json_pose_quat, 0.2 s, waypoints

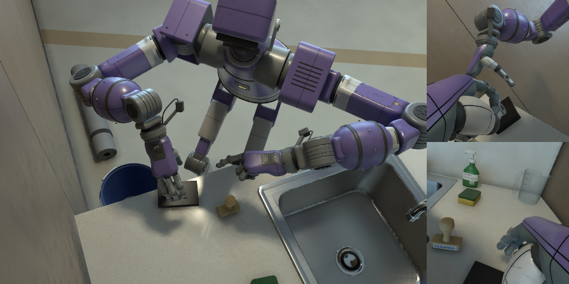R 473 -20 76, -12 34 -93, 87 49 6, 89, tips 15 -5 124, 21 99 125, 4 98 125, -12 100 122. L 400 121 86, 15 -34 -93, -38 85 -37, 0, tips 33 -78 95, 29 -110 121, 5 -40 64, -10 -38 58. Camera 955 194 1078, -52 -15 -84, -39 92 8
{"right": {"position": [0.473, -0.020, 0.076], "rotation": [0.141, -0.492, -0.851, -0.119], "gripper": 0.089, "thumb": [0.015, -0.005, 0.124], "index": [0.021, 0.099, 0.125], "middle": [0.004, 0.098, 0.125], "ring": [-0.012, 0.100, 0.122]}, "left": {"position": [0.400, 0.121, 0.086], "rotation": [0.039, -0.205, 0.960, -0.185], "gripper": 0.000, "thumb": [0.033, -0.078, 0.095], "index": [0.029, -0.110, 0.121], "middle": [0.005, -0.040, 0.064], "ring": [-0.010, -0.038, 0.058]}}

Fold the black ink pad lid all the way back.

{"right": {"position": [0.473, -0.002, 0.075], "rotation": [0.082, -0.491, -0.865, -0.061], "ring": [-0.013, 0.100, 0.122]}, "left": {"position": [0.399, 0.121, 0.086], "rotation": [0.039, -0.205, 0.960, -0.186], "index": [0.029, -0.109, 0.121]}}
